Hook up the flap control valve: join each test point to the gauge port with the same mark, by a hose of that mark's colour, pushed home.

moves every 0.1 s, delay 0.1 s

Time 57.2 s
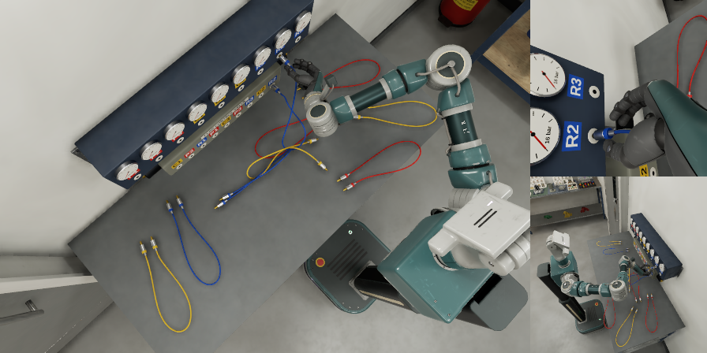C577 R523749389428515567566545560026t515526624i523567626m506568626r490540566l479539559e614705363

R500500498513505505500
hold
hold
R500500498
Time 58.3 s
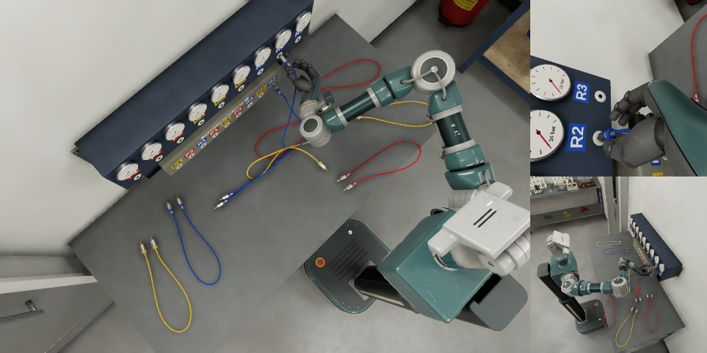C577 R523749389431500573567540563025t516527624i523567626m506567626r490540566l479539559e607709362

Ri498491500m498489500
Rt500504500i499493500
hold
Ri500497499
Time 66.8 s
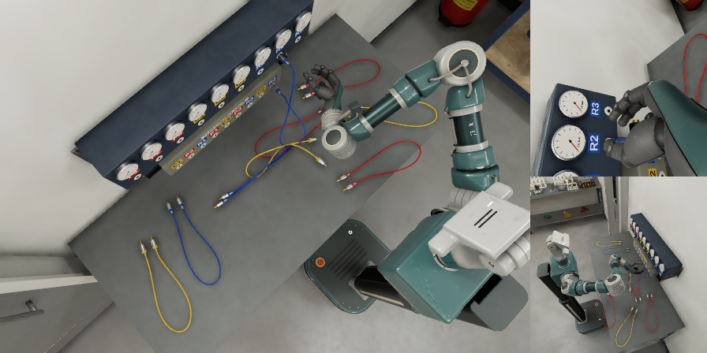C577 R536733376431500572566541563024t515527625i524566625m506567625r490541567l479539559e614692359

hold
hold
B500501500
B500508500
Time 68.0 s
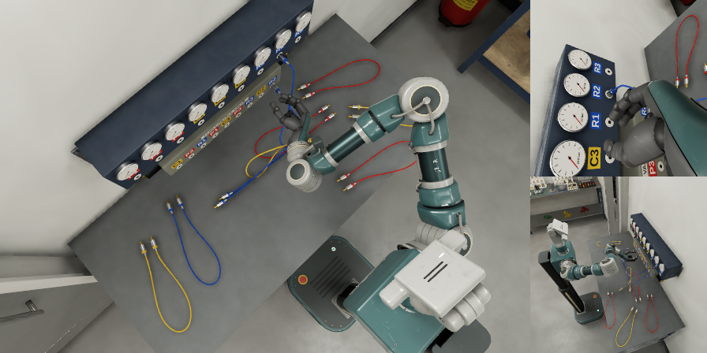C577 R511733352431500572566541563024t515527625i524566625m506567625r490541567l479539559e592691337

B500531500
B500515500
hold
hold
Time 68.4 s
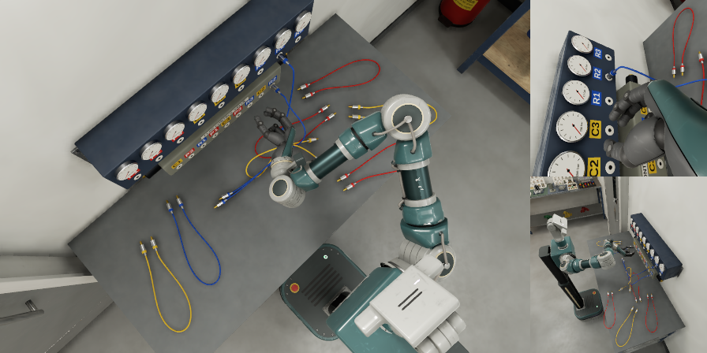C577 R502733344431500572566541563024t515527625i524566625m506567625r490541567l479539559e582691327

hold
hold
hold
hold
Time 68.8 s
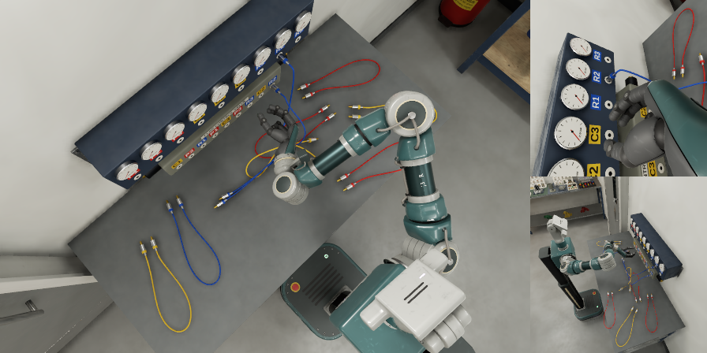C577 R504733345431500572566541563024t515527625i524566625m506567625r490541567l479539559e582691328

hold
hold
hold
hold
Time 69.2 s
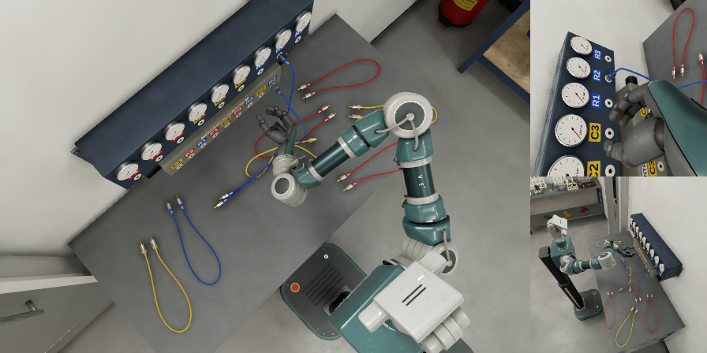C577 R503733345431500572566541563024t515527625i524566625m506567625r490541567l479539559e582691328

R500509495498495496500t500497500i500503500m500503500
R500520493495490492500
R501528492493484487500
R501530492492480483500
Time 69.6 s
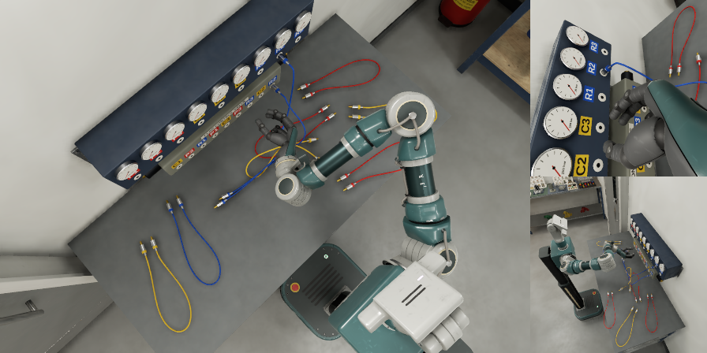C577 R503738343425508566563539567029t515524625i524569625m506569625r490541567l479539559e584692328

R501529493492477480500
R500528493493476480500
R499525494494476479500
R498524494495477479500e526506504
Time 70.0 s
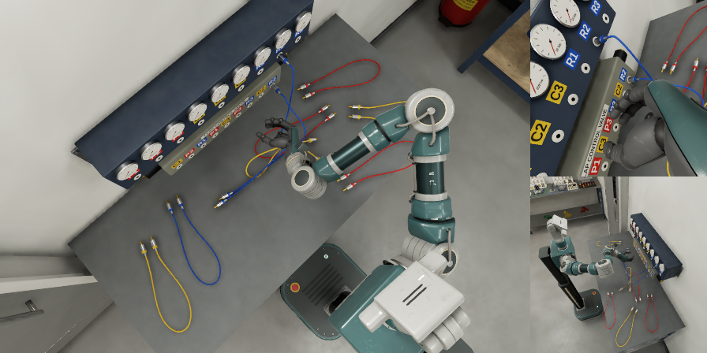C577 R503751340414535538549532581030t515524625i524569625m506570625r490541567l479539559e595693331

R497522495497477479500e524514506
R498523495498477478500e519516506
R497523495500477478500e513514505
R496522495501477479500e506510503
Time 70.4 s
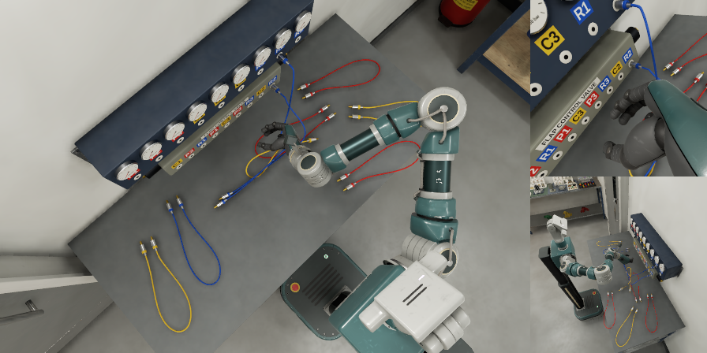C577 R502763337423564507527522594030t515524625i524569625m506570625r490541567l479539559e604698333

R496523494503476479500e500506502
R495522494504476479500e494507502
R495524493506477479500e489505502
R494525493507477479500e486508503
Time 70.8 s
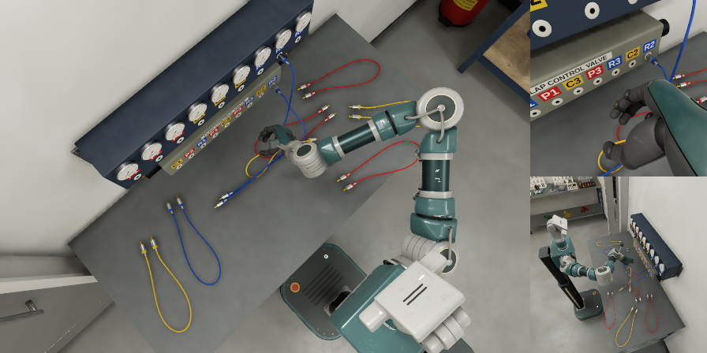C577 R501772335442581490504515599030t515524625i524569625m506570625r490541567l479539559e604700334

R495526493508477480500e482509502
R494528493509477480500e478507501
R493531493511477481500e475510501
R491533492511477482500e473515501
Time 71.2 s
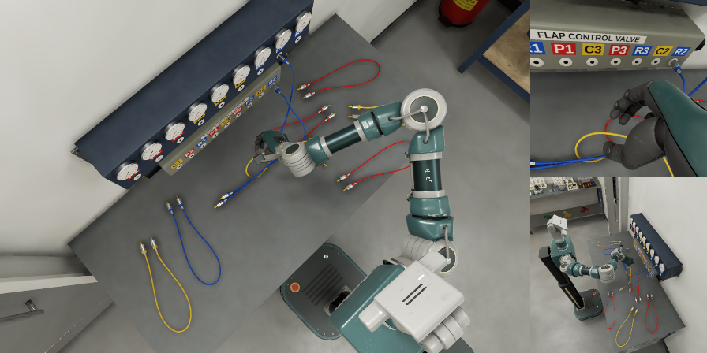C577 R500783333470595487475506597030t515524625i524569625m506570625r490541567l479539559e596703334

R490537493510481486500
R489536496508486490500
R489529500505492495500
R489519504
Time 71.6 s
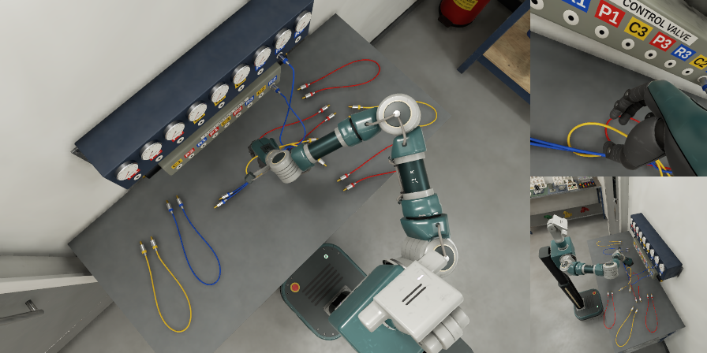C577 R497798331490599494453501588030t515524625i524569625m506570625r490541567l479539559e585709334

R493509504
R497503501
hold
hold
hold
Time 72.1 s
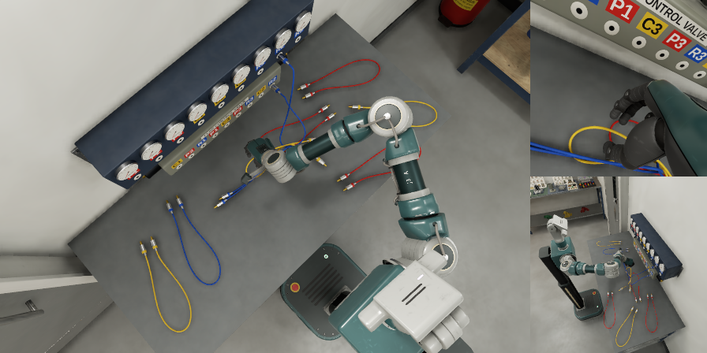C577 R494802333491599495452500588030t515524625i524569625m506570625r490541567l479539559e581712334

hold
R501499500
hold
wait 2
R504496506500501500500t500502500i500498500m500498500
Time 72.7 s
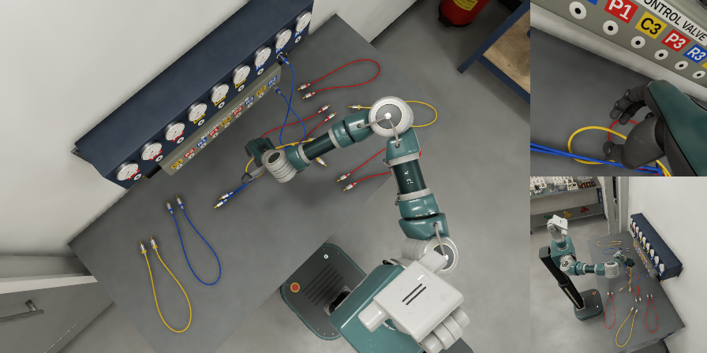C577 R494802333491599495452500588030t515524625i524569625m506570625r490541567l479539559e581712334

R508494513t501508498m500497499r500500499e512502503
R511499519501502500500t500502500m500498500e519510506
R511508518501503500500e513515505
R508515513
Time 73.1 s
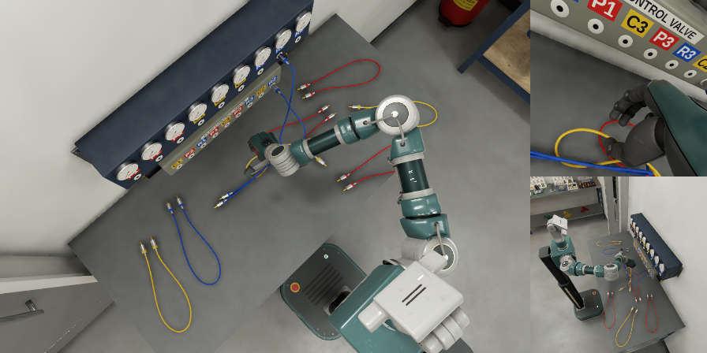C577 R498801339491599495454500589024t515528624i524567625m506567625r490541566l479539559e585713335

R503515505t500499500
R500510500
hold
hold
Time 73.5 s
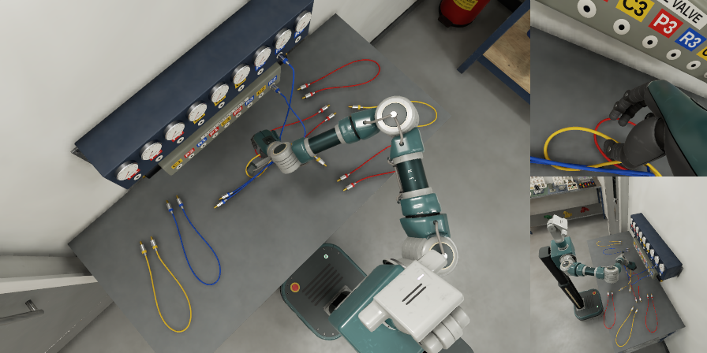C577 R499806342491599496455500589026t515526624i524567625m506567625r490541566l479539559e587717336

hold
R500509499
R498519499499500499500
R498524498
R498520499
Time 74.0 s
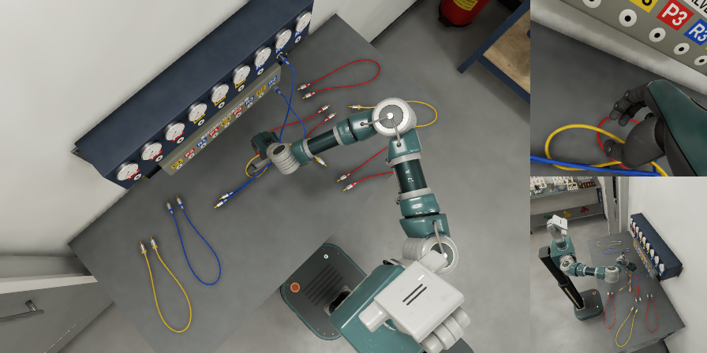C577 R498811342491599495455501589026t515526624i524567625m506567625r490541566l479539559e585720336

R499516498
R499512498
hold
hold
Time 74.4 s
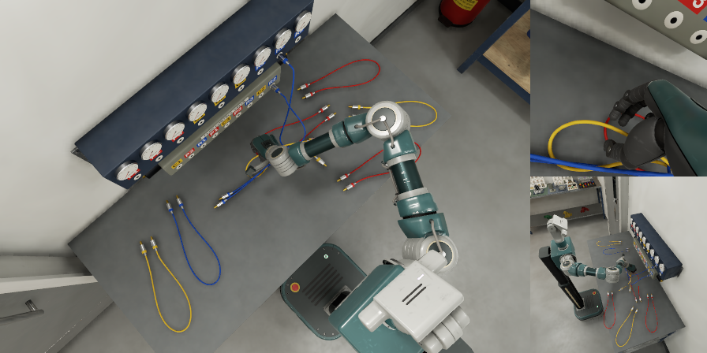C577 R498817341491599495455501589026t515526624i524567625m506567625r490541566l479539559e583724335

hold
Rt500502500i500498500m500497500
Rt500505500i500496500m500495500
Ri500496500m500495500
Rt500504500i500495500m500495500
R500500498t500504500i500495500m500495500
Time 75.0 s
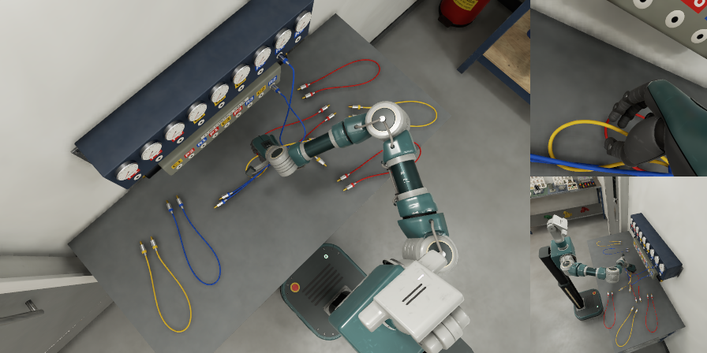C577 R498817341491599495455501589018t515530624i524564625m506563625r490541566l479539559e583724335

Rt500504500i500495500m500495500
Rt500504500i500495500m500495500
Rt500504500i500495500m500495500
Rt500504500i500495500m500495500
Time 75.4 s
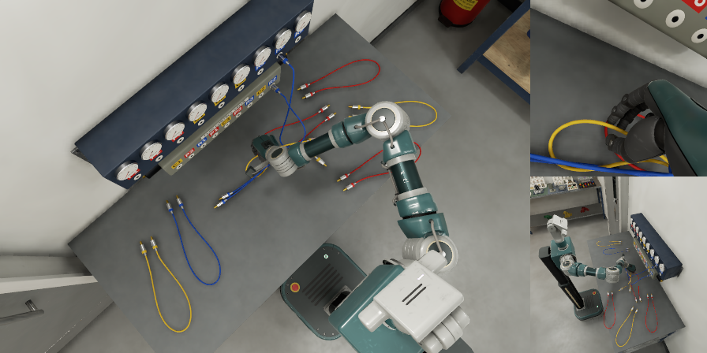C577 R498817341491599495455501589008t515535624i524558625m506557625r490541566l479539559e583724335

Rt500504500i500495500m500495500
Rt500504500i499495500
Rt500504500
Rt500502500i499499500
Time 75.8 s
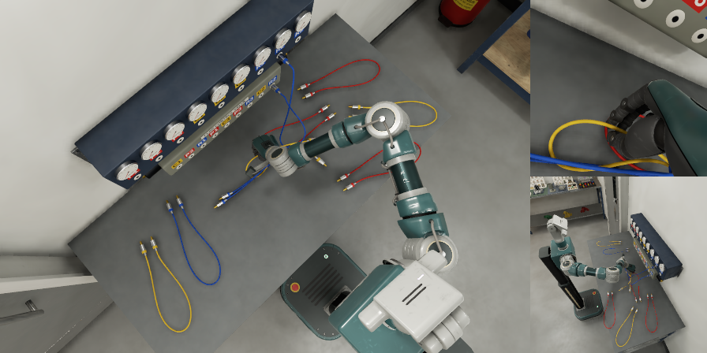C577 R498817341491599495455501589000t515539624i524552626m506551626r490541566l479539559e583724335

Rt500508497i499495498m500495498l500501499
Rt502517493i498491496m499490495r500500497l501501498
R499495496t503526488i497486494m498486492l501500497
R497490493t503525487m498486492r500500497l501500497
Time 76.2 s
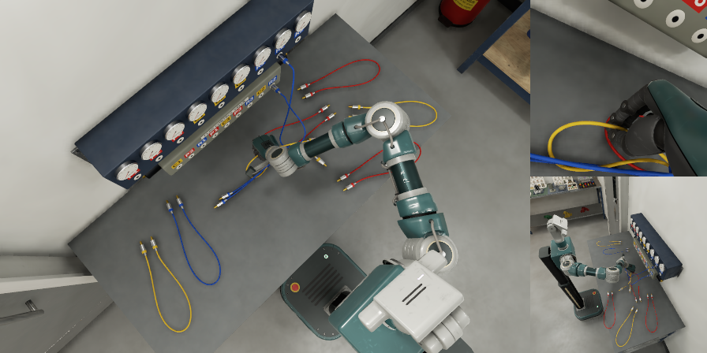C577 R498817341491599495455501589000t515543623i523549625m506549625r490541564l479539558e583724335

R494481484t503525488r500500497
R491475476i494490495m498488493r500500497l500500498
R488472470r500500497l500500498
R487476470r500500497l500501498
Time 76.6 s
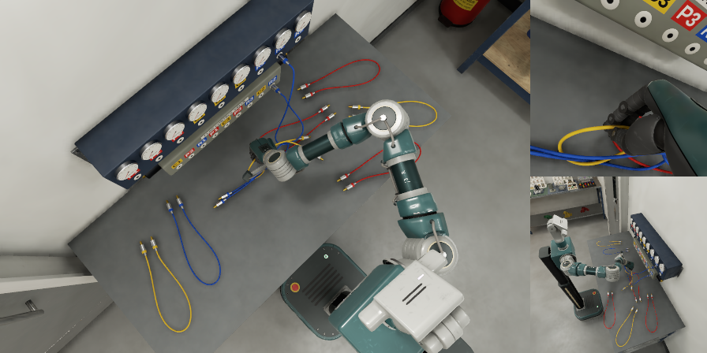C577 R495810335491599495455501589000t516546623i526547624m506545623r490540561l479539555e582721335

R492485479l500501498
R497494490r500501497l500501498
Rt502521489l500501498
hold
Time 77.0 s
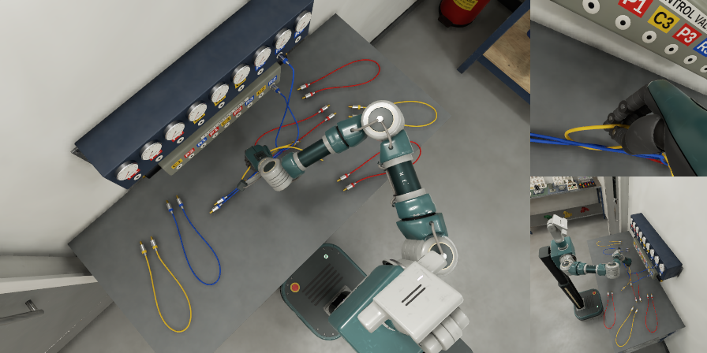C577 R493805328491599495455501589000t516547622i527548625m505543622r491541558l479540552e578718334

Rr499501499l500501499
hold
R499499498r499501499
R495494488r500501499
R490488475
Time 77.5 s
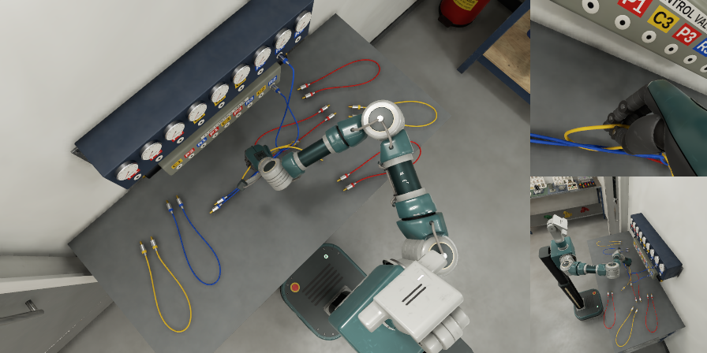C577 R493805328491599495455501589000t516547622i527548625m505543622r490542556l478542551e578718334

R486486467e479493492
R487489467e478493491
R490493473
R492495480
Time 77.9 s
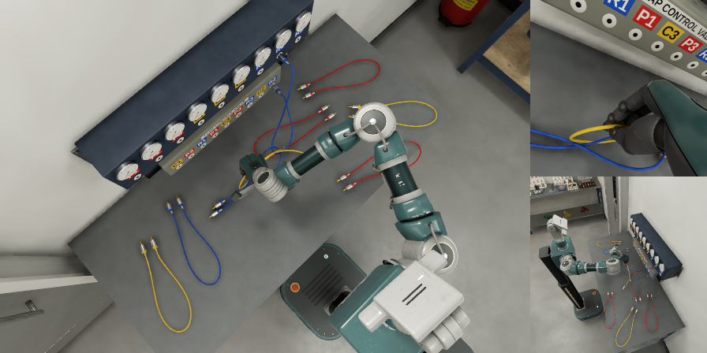C577 R488800318491599495455501589000t516547622i527548625m505543622r490543556l478542551e571715331

R496497489
R498499494
hold
hold
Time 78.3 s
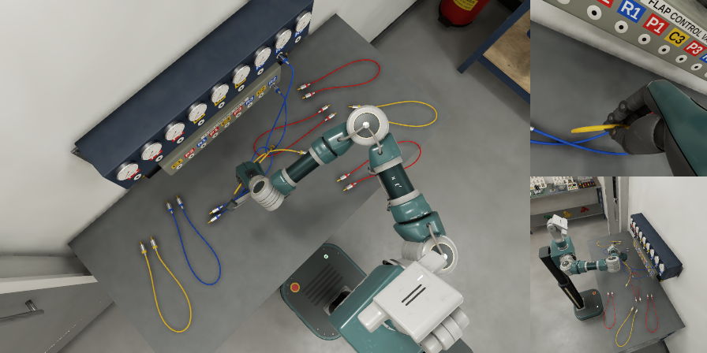C577 R486799313491599495455501589000t516547622i527548625m505543622r490543556l478542551e567715329

hold
hold
hold
hold
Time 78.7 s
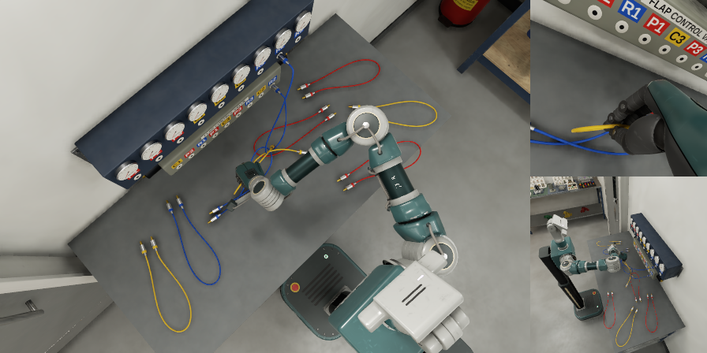C577 R486799313491599495455501589000t516547622i527548625m505543622r490543556l478542551e567715329

hold
R500496493
R499492486
R498486474
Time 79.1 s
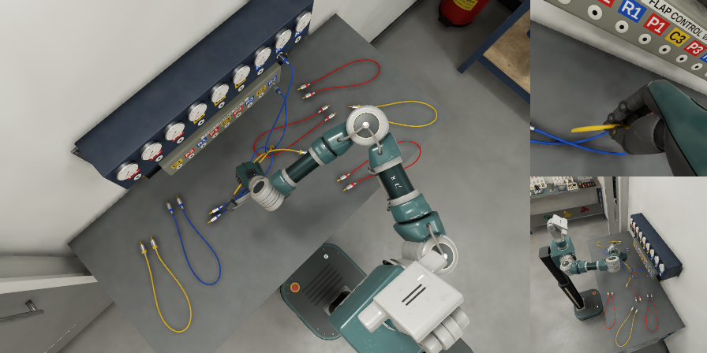C577 R486798311491599495455501590000t516547622i527548625m505543622r490543556l478542551e567714329

R497483465
R498482460
R499484459501500500500
R499486462
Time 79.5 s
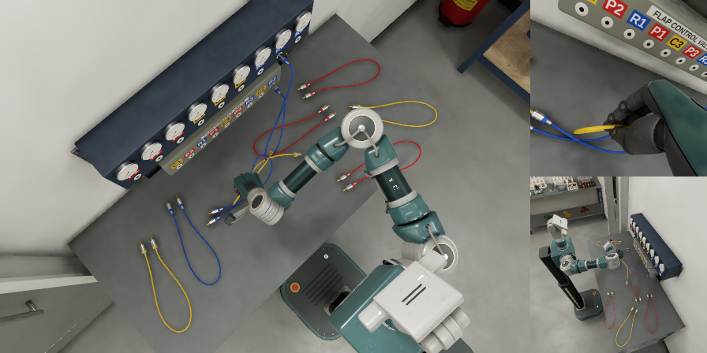C577 R485793300491599495455501589000t516547622i527548625m505543622r490543556l478542551e562712326

R499489466
R500492472
R501495479
R500497488
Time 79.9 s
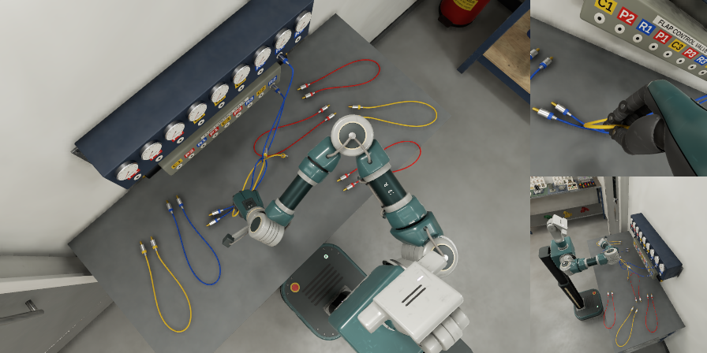C577 R485788287491599496455500590000t516547622i527548625m505543622r490543556l478542551e555709321

hold
hold
hold
hold
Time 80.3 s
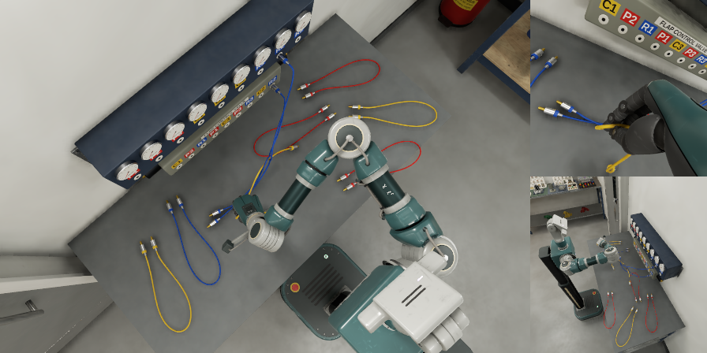C577 R485788284491599496455500590000t516547622i527548625m505543622r490543556l478542551e554709320

hold
hold
hold
hold
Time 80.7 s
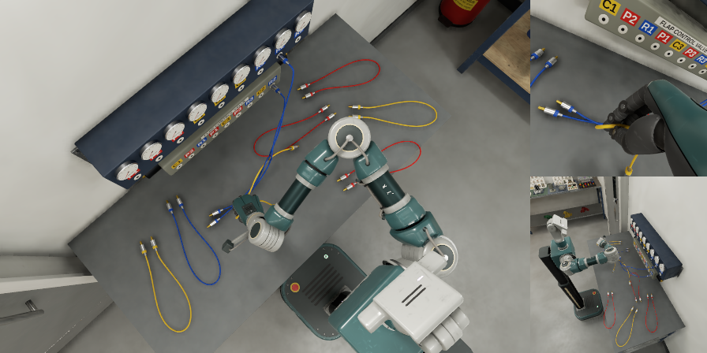C577 R485788284491599495455500590000t516547622i527548625m505543622r490543556l478542551e554709320

hold
hold
R498500492
R495499484
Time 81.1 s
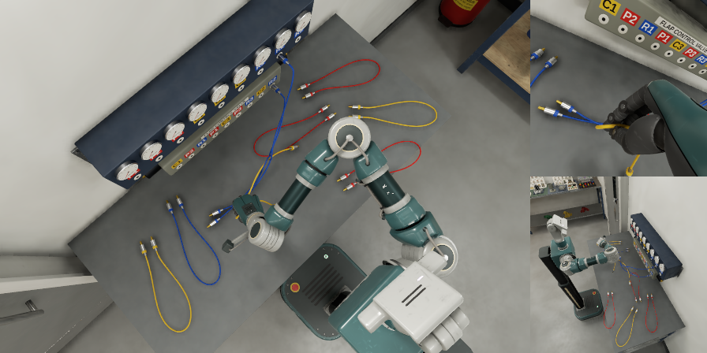C577 R485788284491600495455500590000t516547622i527548625m505543622r490543556l478542551e554709320

R489499471
R485498463
R483498457
R483498457e472512475
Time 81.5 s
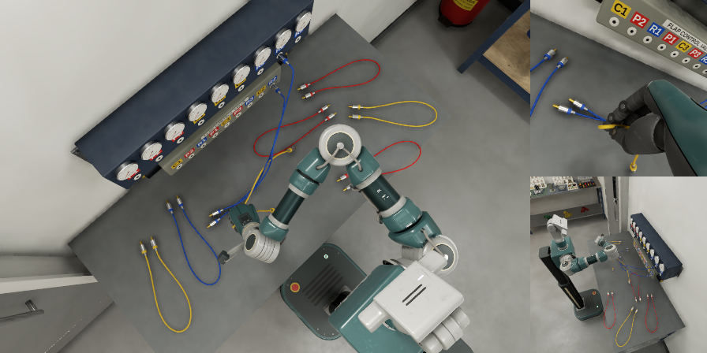C577 R481788275491599495455500590000t516547622i527548625m505543622r490543556l478542551e546710315

R483498458e475523478
R483499458e476534478
R483499458e477535475
R483499458e478536473
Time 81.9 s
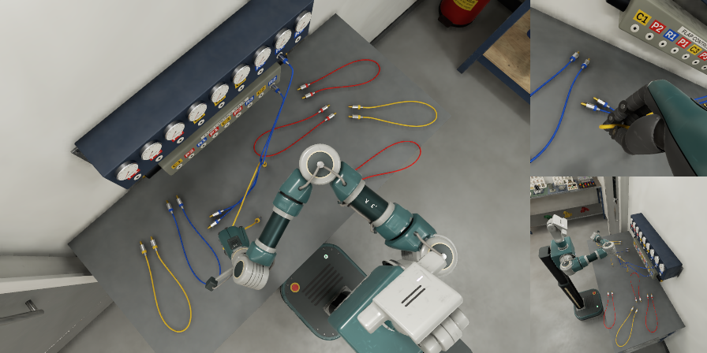C577 R475787259491600495455500590000t516547622i527548625m505543622r490543556l478542551e535718305

R485500462
R486499467e485519474
R489500474
R493500481
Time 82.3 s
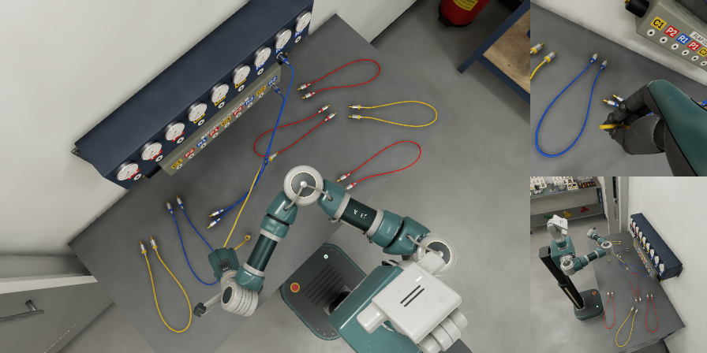C577 R468786244491600496456500590000t516547622i527548625m505543622r490543556l478542551e527728293

R496500489
hold
hold
hold
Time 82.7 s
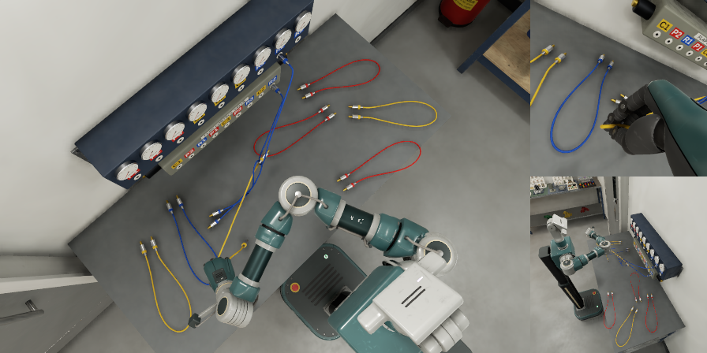C577 R466787239491600496456500590000t516547622i527548625m505543622r490543556l478542551e525730288

hold
hold
hold
hold
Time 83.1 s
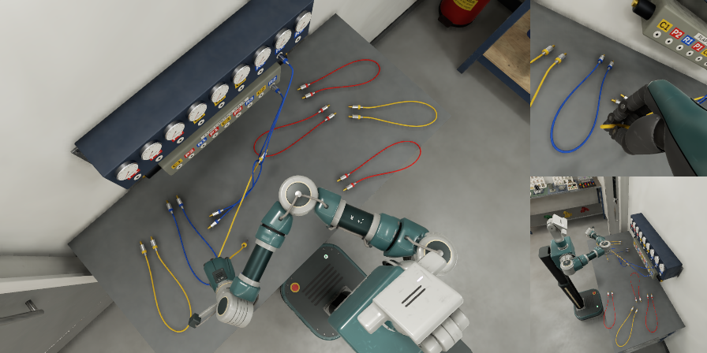C577 R466787239491600495456500590000t516547622i527548625m505543622r490543556l478542551e525729288

hold
hold
hold
hold
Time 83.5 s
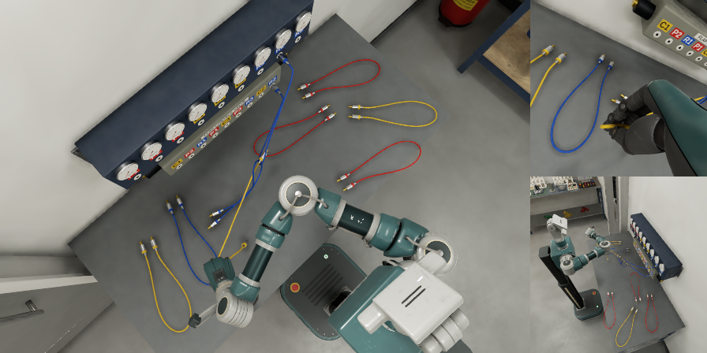C577 R466787239491599495456500590000t516547622i527548625m505543622r490543556l478542551e525729288

hold
hold
hold
hold
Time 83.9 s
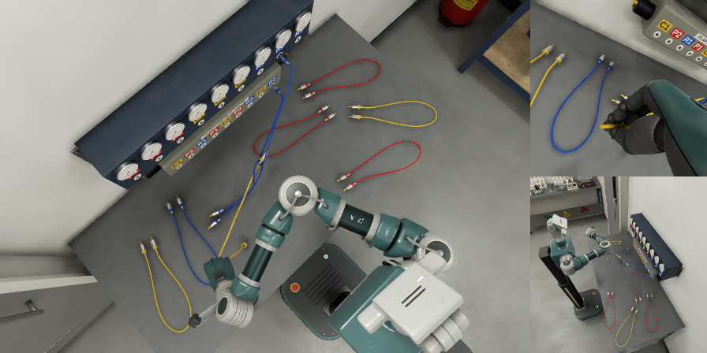C577 R466787239491599495456500590000t516547622i527548625m505543622r490543556l478542551e525729288

hold
R501495498
R500488497
R499478495
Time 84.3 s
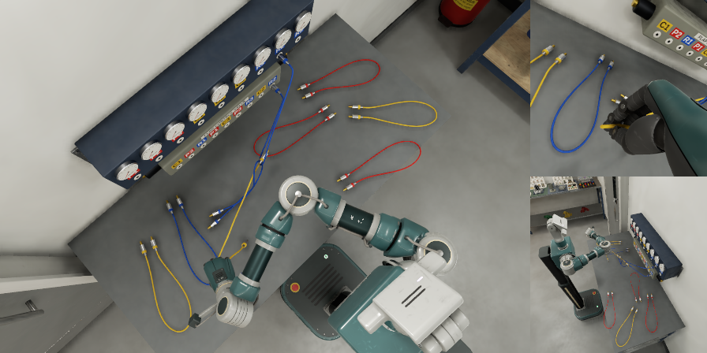C577 R466786239491600495456500590000t516547622i527548625m505543622r490543556l478542551e525729288

R498471494
R497467494
R497466495e500470496
R497469497e501464495
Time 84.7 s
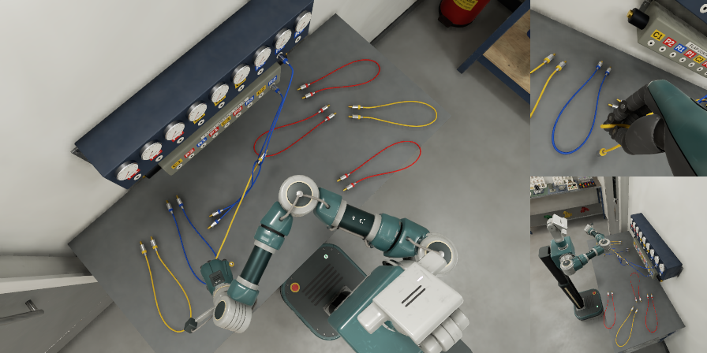C577 R465776237491599495455500590000t516547622i527548625m505543622r490543556l478542551e524724287

R498472497e503464496
R499478497e503473496
R500483498e504480499
R500491499e502490499
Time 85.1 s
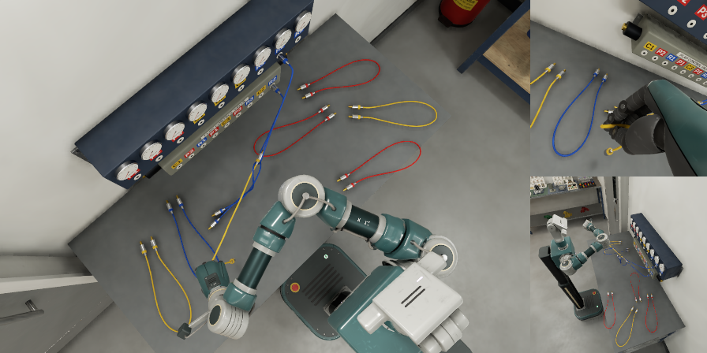C577 R464765236491600496456500590000t516547622i527548625m505543622r490543556l478542551e525710285

hold
hold
hold
hold
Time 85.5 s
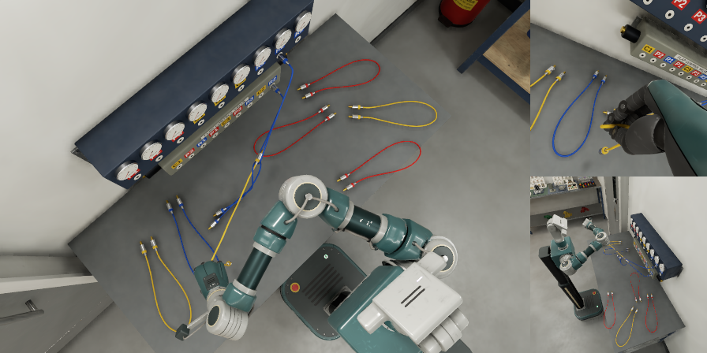C577 R464763236491600495455500590000t516547622i527548625m505543622r490543556l478542551e525708285

hold
hold
hold
hold
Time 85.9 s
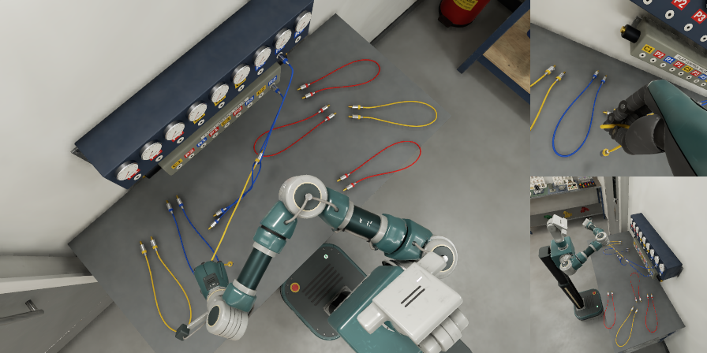C577 R464763236491600496456500590000t516547622i527548625m505543622r490543556l478542551e525708285

hold
hold
hold
hold
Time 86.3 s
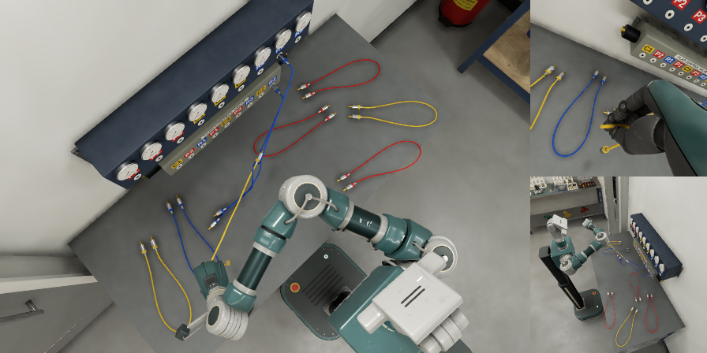C577 R464763236491600496456500590000t516547622i527548625m505543622r490543556l478542551e525708285

hold
hold
hold
R498498493
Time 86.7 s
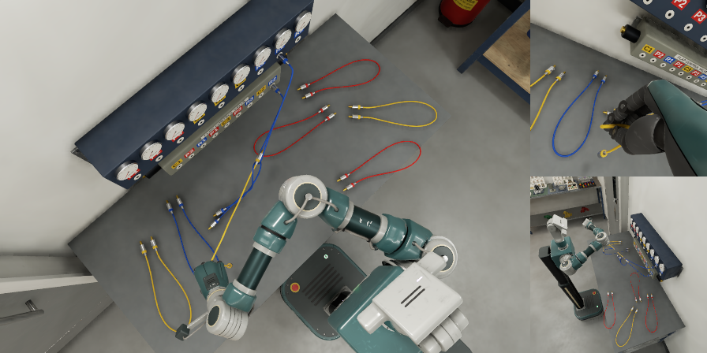C577 R464763236491600496456500590000t516547622i527548625m505543622r490543556l478542551e525708285

R495498487
R495498488
R498499494
hold
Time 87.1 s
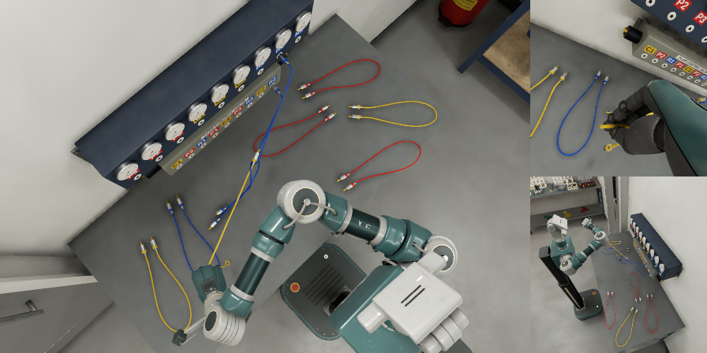C577 R462762233491600496456500590000t516547622i527548625m505543622r490543556l478542551e524708281

hold
hold
hold
hold
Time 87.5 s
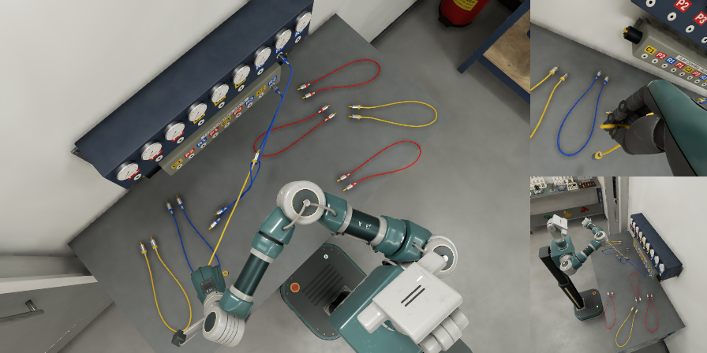C577 R462762233491600496456500590000t516547622i527548625m505543622r490543556l478542551e524708281

hold
hold
hold
hold
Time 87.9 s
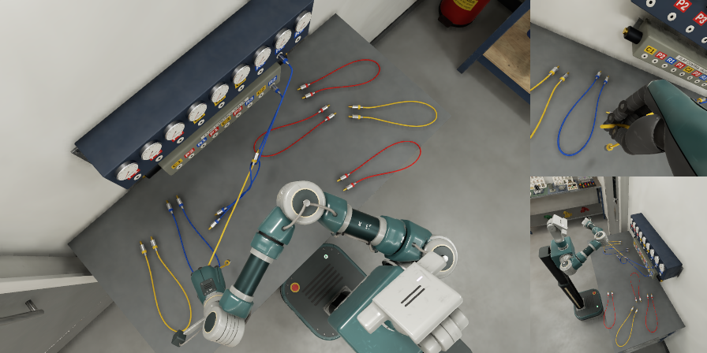C577 R462762233491600496456500590000t516547622i527548625m505543622r490543556l478542551e524708281

hold
hold
hold
hold
